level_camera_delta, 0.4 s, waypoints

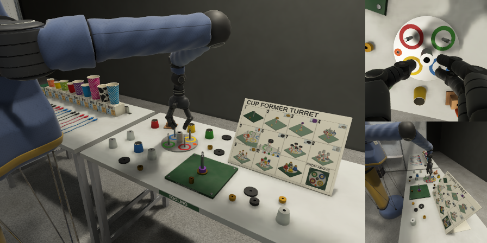R -27 600 1302, 0 100 -1, -94 0 34, 38, tips 0 -31 177, 15 30 178, -15 29 178. Base. Camera 710, -1 40 91, 100 2 0

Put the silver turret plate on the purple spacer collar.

R501546501501498499499t500500500i500500500m500500500 B500500500
